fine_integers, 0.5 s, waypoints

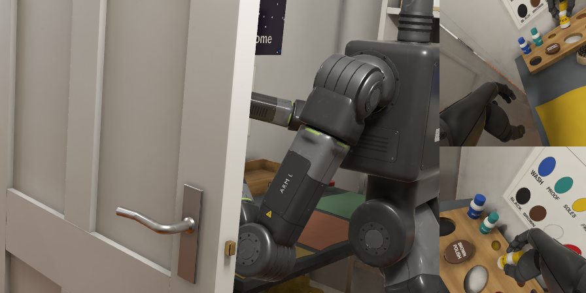R 645 -80 102, 0 -2 -100, 97 25 -1, 23, tips 15 27 125, 24 61 125, 6 67 125, -10 43 56, -22 42 51. L 418 221 101, 0 0 -100, -100 -7 0, 57, tips 15 -11 124, 24 -83 125, 6 -83 126, -10 -40 66, -21 -39 60. Base. Camera -520 1343 537, 57 -80 -20, -80 -59 8
64523,-7967,10178,19184,24736,-259,2262,1530,2652,12459,2444,6147,12532,619,6682,12531,-988,4299,5581,-2201,4209,5057,41824,22139,10096,-23001,21387,-2,5688,1518,-1084,12449,2373,-8275,12539,642,-8270,12554,-967,-4000,6637,-2131,-3882,5991,0,0,0

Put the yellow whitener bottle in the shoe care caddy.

68040,-3593,9139,19189,24668,-188,791,1642,4393,12013,2295,5405,12308,593,5694,12145,-998,4322,5576,-2166,4211,5048,41805,22178,10084,-23006,21396,-10,5688,1539,-1085,12447,2371,-8294,12540,626,-8313,12600,-968,-3999,6643,-2146,-3887,5960,0,0,0
